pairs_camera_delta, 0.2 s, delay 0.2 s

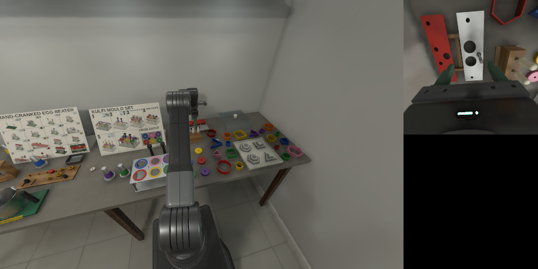R -61 -102 1048, 0 77 64, 26 62 -74, 80. Base. Camera 685, 0 -76 -65

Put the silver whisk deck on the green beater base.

position x=+2 y=+43 z=+29 rotation rx=+0.3 ry=+1.1 rz=+0.9 | base forward=+0 left=+0 turn_left=+0.0
